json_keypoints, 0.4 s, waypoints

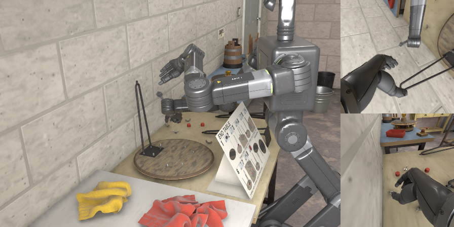R 489 -471 47, 40 -45 -80, -76 -64 -1, 7, tips 15 31 124, 15 63 125, 7 44 74, -10 40 66, -21 39 59. L 492 -157 373, 82 1 -57, 10 98 16, 81, tips 15 2 124, 21 -95 125, 4 -94 125, -12 -95 122, -28 -96 107. Base. Camera 381 1360 818, 5 -93 -37, -100 -4 -4
{"right": {"points": [441.5, -416.0, 142.4, 499.6, -461.7, 46.8, 478.6, -479.4, 46.5], "thumb": [14.8, 30.9, 124.1], "index": [15.4, 62.8, 125.3], "middle": [6.5, 43.9, 74.0], "ring": [-9.6, 40.1, 66.4], "little": [-20.9, 39.3, 59.3]}, "left": {"points": [393.3, -157.6, 442.0, 496.6, -106.9, 381.1, 486.5, -206.3, 365.2], "thumb": [15.2, 1.6, 124.1], "index": [21.5, -94.9, 125.2], "middle": [4.0, -94.3, 125.2], "ring": [-12.5, -95.5, 122.0], "little": [-27.8, -96.0, 106.5]}, "base": [0.0, 0.0, 0.000]}

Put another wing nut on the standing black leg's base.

{"right": {"points": [440.9, -416.4, 105.0, 499.0, -462.1, 9.5, 478.0, -479.8, 9.1], "thumb": [14.6, 31.0, 124.1], "index": [15.1, 62.2, 125.3], "middle": [6.5, 44.0, 73.4], "little": [-20.7, 39.3, 59.3]}, "left": {"points": [392.9, -157.3, 442.2, 496.2, -106.7, 381.3, 486.1, -205.8, 365.5], "thumb": [15.3, 1.7, 123.9], "index": [21.4, -95.4, 125.0], "middle": [4.1, -93.8, 125.0], "ring": [-12.5, -95.6, 122.0]}, "base": [0.2, 0.1, 0.000]}
